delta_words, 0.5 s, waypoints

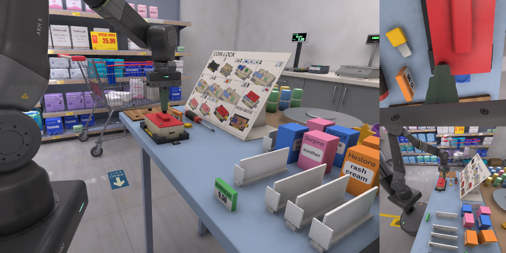R -84 193 751, 1 100 1, -88 1 -47, 0. Base. Camera 266, 1 33 94, 100 -3 0

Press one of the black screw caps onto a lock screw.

R right 1 down 2 near 1 tipaway 0 B500500500
